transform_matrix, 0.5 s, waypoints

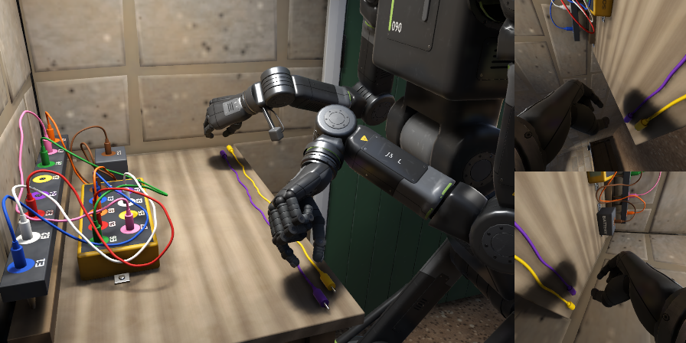R 354 -357 78, 10 -73 -68, 99 13 0, 11, tips 15 28 124, 15 66 125, 6 44 74, -10 40 66, -22 39 60. L 284 185 72, -10 74 -66, -99 -15 -3, 11, tips 15 -28 124, 15 -66 126, 6 -43 74, -10 -40 66, -22 -39 59. Base. Camera 465 724 460, -18 -90 -41, -98 19 2
right matrix: -0.092 0.991 0.097 0.354 0.674 0.134 -0.726 -0.357 -0.733 -0.001 -0.681 0.078; gripper: 0.011; thumb: 0.015 0.028 0.124; index: 0.015 0.066 0.125; middle: 0.006 0.044 0.074; ring: -0.010 0.040 0.066; little: -0.022 0.039 0.060
left matrix: 0.119 -0.988 -0.096 0.284 -0.653 -0.151 0.742 0.185 -0.748 -0.025 -0.664 0.072; gripper: 0.011; thumb: 0.015 -0.028 0.124; index: 0.015 -0.066 0.126; middle: 0.006 -0.043 0.074; ring: -0.010 -0.040 0.066; little: -0.022 -0.039 0.059
base: 0.000 0.000 0.000

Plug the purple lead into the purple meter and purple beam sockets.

right matrix: -0.073 0.992 0.101 0.337 0.602 0.124 -0.789 -0.377 -0.795 0.003 -0.607 0.050; gripper: 0.012; ring: -0.010 0.040 0.067; little: -0.021 0.039 0.059
left matrix: 0.078 -0.992 -0.098 0.266 -0.599 -0.126 0.791 0.191 -0.797 -0.003 -0.604 0.051; index: 0.015 -0.065 0.126; little: -0.021 -0.040 0.058
